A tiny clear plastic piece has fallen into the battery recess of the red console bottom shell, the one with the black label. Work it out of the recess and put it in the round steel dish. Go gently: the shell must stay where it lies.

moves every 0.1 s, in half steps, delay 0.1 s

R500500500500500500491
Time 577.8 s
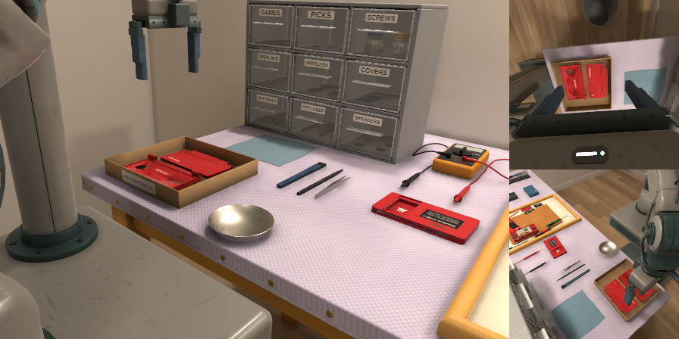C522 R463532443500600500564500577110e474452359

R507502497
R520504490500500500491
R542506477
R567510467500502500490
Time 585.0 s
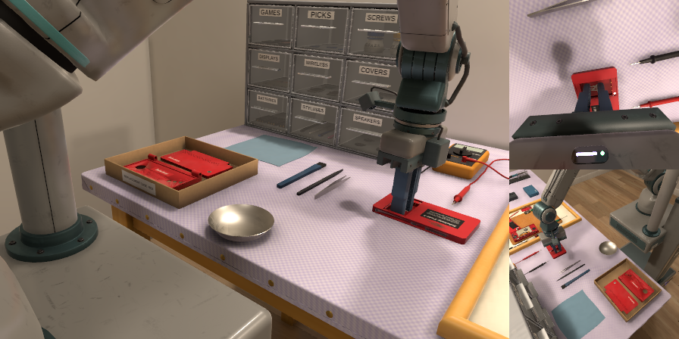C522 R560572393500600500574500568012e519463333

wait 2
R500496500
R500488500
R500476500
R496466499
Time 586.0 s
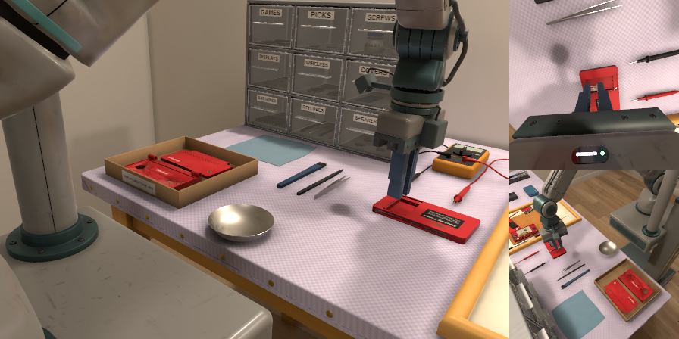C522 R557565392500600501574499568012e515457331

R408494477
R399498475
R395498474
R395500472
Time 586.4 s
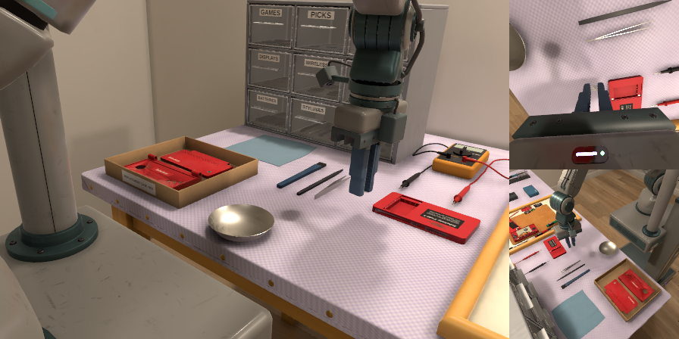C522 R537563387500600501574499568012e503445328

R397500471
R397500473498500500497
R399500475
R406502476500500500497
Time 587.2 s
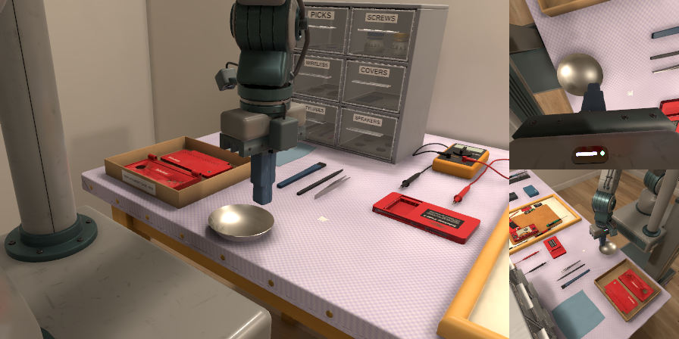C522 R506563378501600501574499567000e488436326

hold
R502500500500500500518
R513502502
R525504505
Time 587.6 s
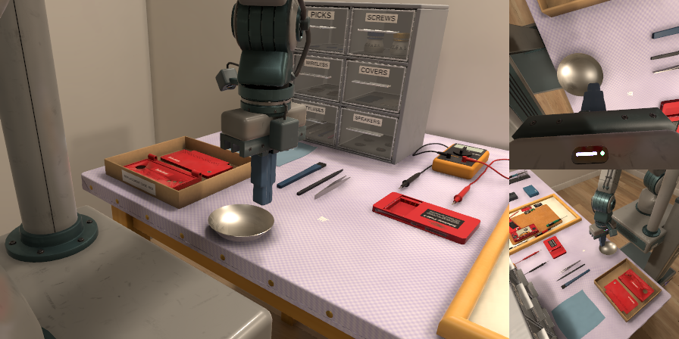C522 R506563378501600500574499567018e488436326

R545506512
R558508517
R565510518
R562512516
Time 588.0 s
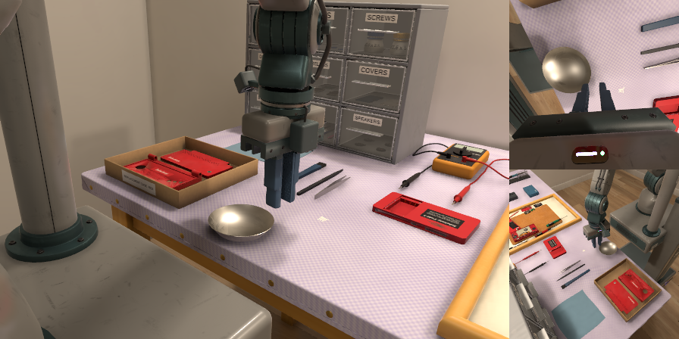C522 R514564381501600500574499567018e492439327

R554514514500500500500
R543516512
R533516510
R524516506
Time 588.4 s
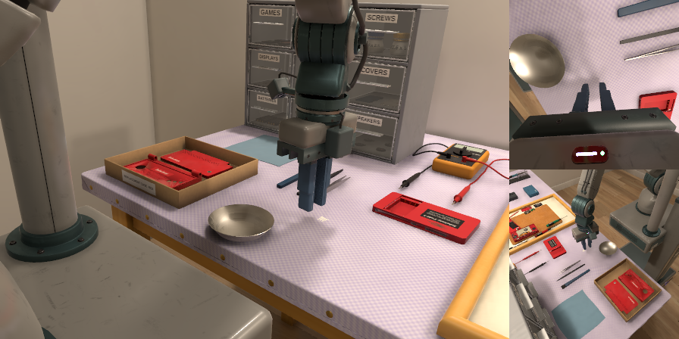C522 R526567384500600500574500567018e501445330

R513514502
R506510501500500500500
hold
hold
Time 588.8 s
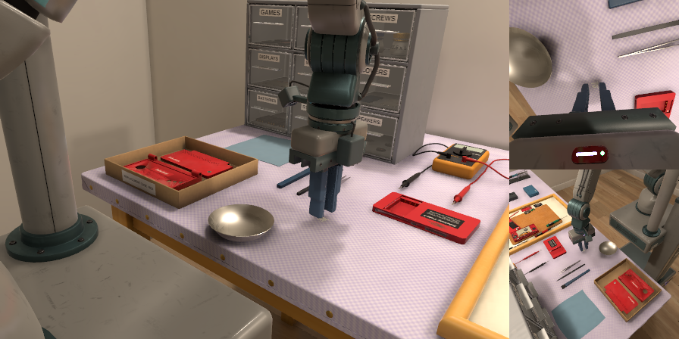C522 R528570384500600500574500567018e502446331

hold
R498500500
R500504500
R500508500
R500510500
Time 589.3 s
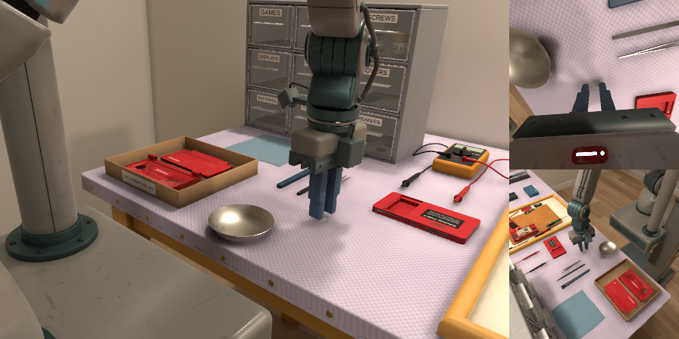C522 R528571384500600500574500567018e503447331

R498510502
hold
R500504500
hold
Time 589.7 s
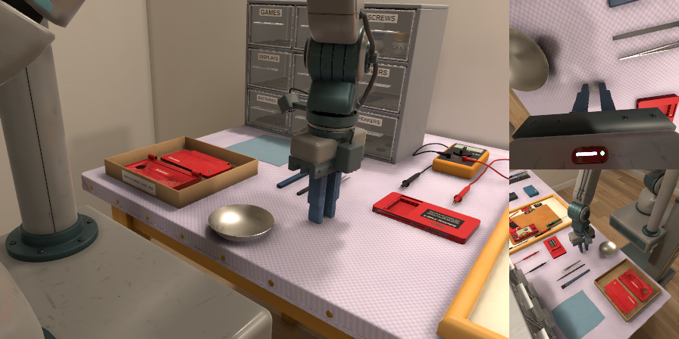C522 R528572385500600500574500567018e503448332

R500504498
hold
R500504500
R500504500
R500500500
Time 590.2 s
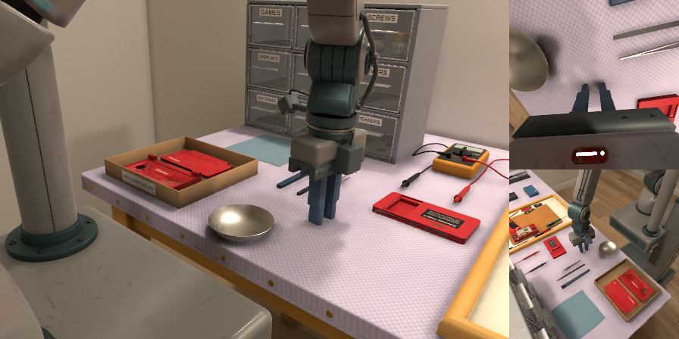C522 R528573384500600500574500567018e503448332

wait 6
R500502500
hold
hold
R500502500500500500494
hold
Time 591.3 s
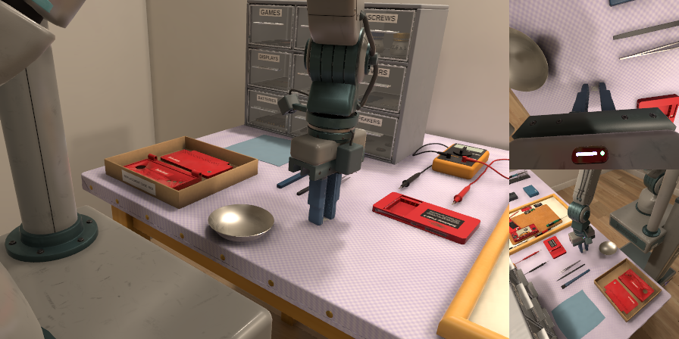C522 R528573385500600500574500567018e503448332

hold
hold
hold
hold
R500502500500500500497
R500502500500500500509
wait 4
R500496500
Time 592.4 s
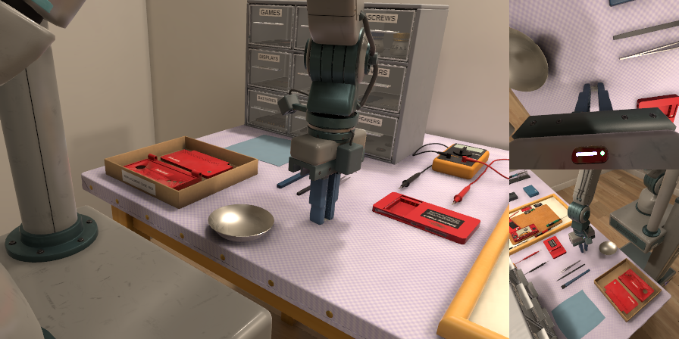C522 R528573385500600500574500567012e503448332

R500492500
R498480498
R493472497
R483466495
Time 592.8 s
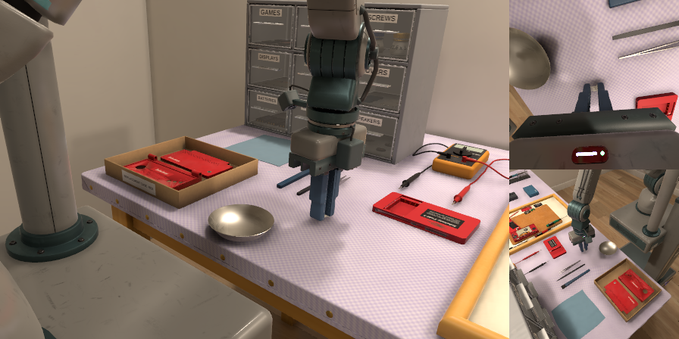C522 R528570384500600500574500567012e503447332

R470468492
R453474489
R438484484
R429494481
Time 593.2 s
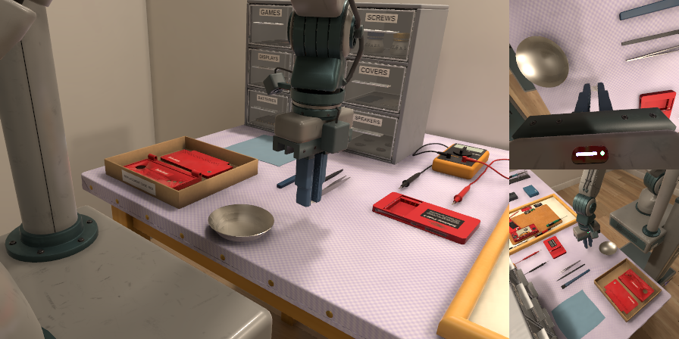C522 R521565383500600500574500567012e497442329

R427498482
R431500481
R436502484
R446504486
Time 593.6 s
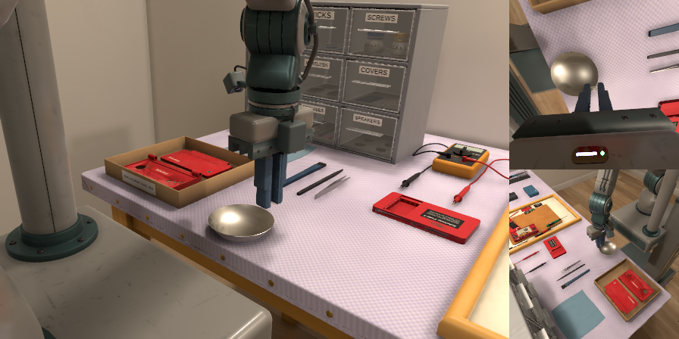C522 R507564379500600500574500567012e489437327

R457506488
R472506491
R483508495
hold
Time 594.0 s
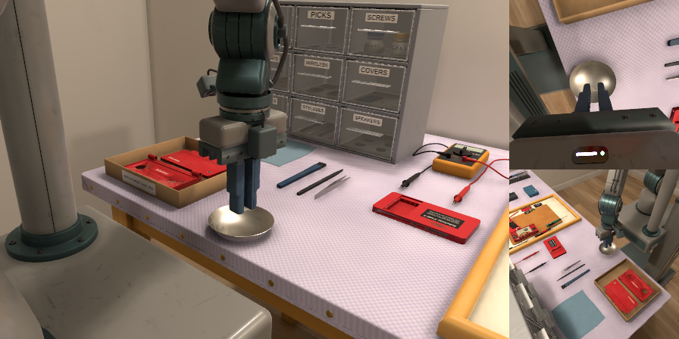C522 R499566377500600500574500567012e485435328

hold
hold
R500506500
R498514500
R498520500
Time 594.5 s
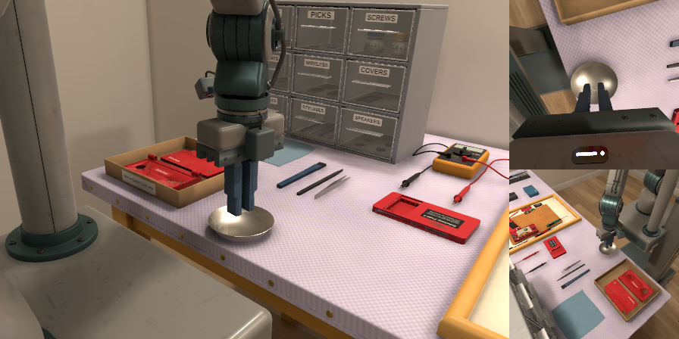C522 R498566377500600500574500567012e485436328

R500520500
R500516500
R500512500
R500510500
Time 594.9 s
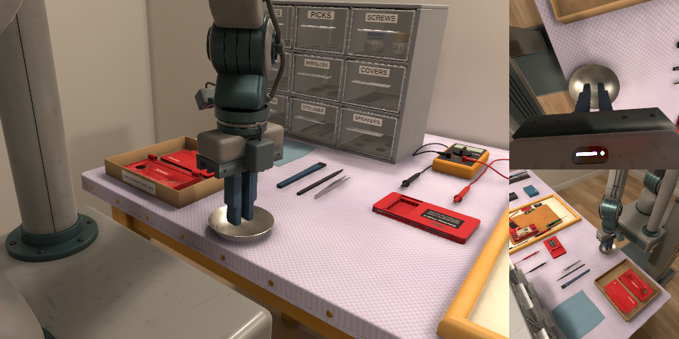C522 R498570377500600500574500567012e486438331

R500506500
hold
R500500500500500500510
R500500498500500500506
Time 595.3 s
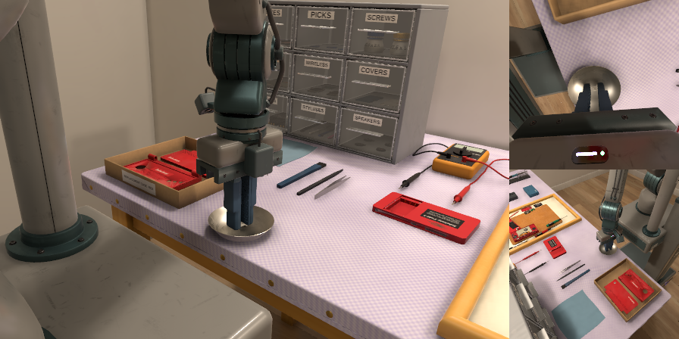C522 R498571377500600500574500567017e487438332

hold
R500492500
R500482500
R500466500
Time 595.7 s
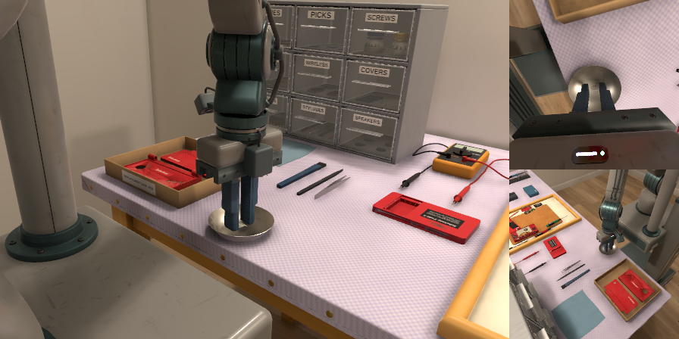C522 R498571377500600500574500567018e487438332

R500452500500500500540
R500434500500500500540
R500422500500500500540
R500416500500500500540
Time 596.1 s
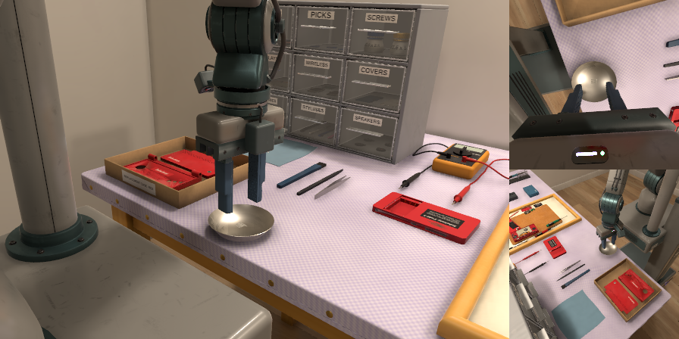C522 R498560377500600500574500567067e480432323

R500420500500500500540
R500438498500500500514
R500460500
R500482500
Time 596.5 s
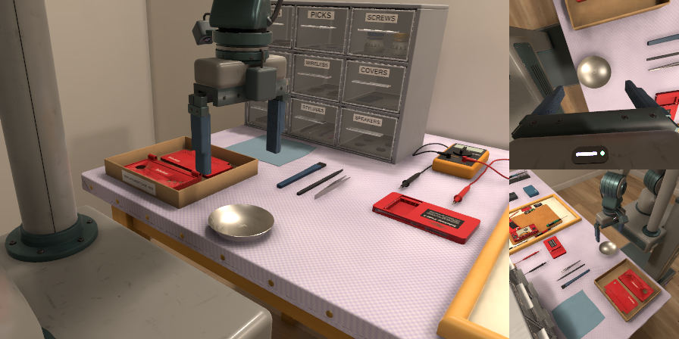C522 R498546377500600500574499567110e474429316

hold
hold
hold
R500500500
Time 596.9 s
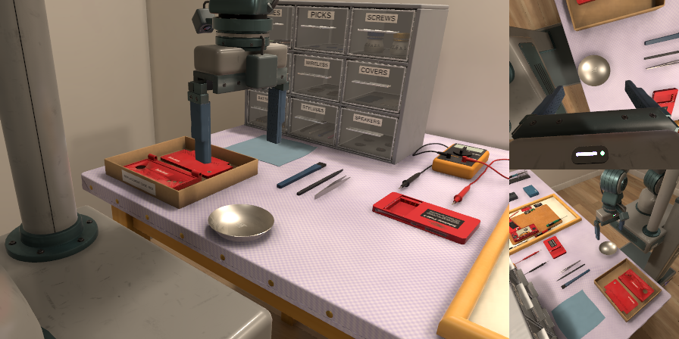C522 R498544377500600500574500567110e472428315

hold
hold
hold
hold
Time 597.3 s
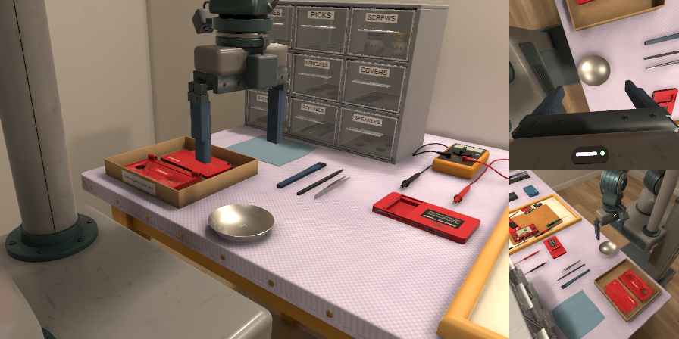C522 R498544377500600500574500567110e473428315

hold
hold
hold
hold
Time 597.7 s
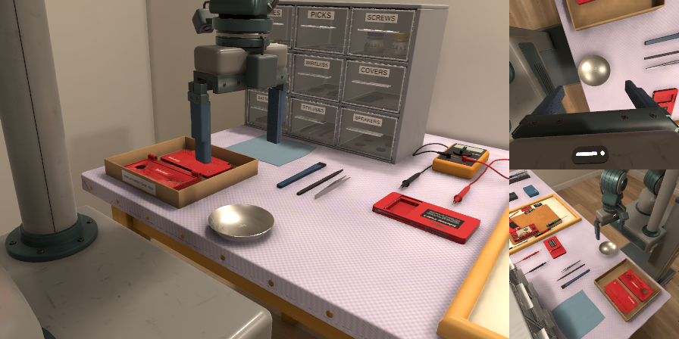C522 R498544377500600500574500567110e473428315

done
